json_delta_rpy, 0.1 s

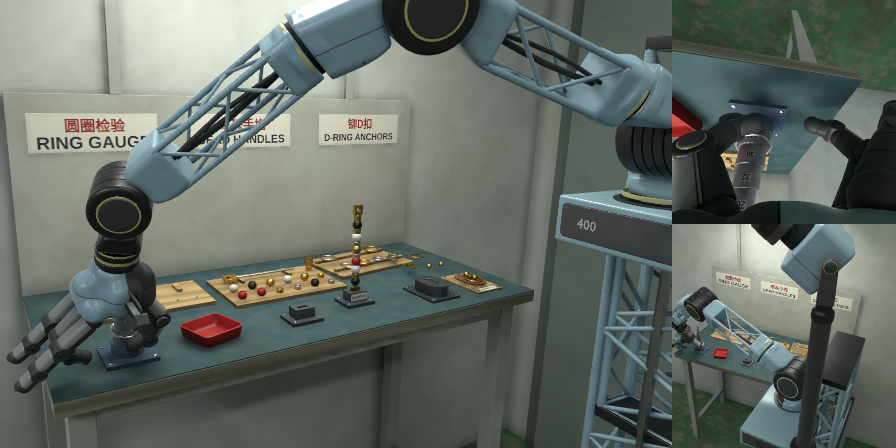R 880 -342 852, 6 -35 -93, 98 18 0, 50, tips 0 -38 160, 30 125 157, 0 36 162, -30 122 159. Base. Camera 974 553 1257, -47 -86 -22, -88 48 3

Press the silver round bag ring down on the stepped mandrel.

{"arm": {"position": {"x": -0.2, "y": -1.0, "z": 0.0}}}
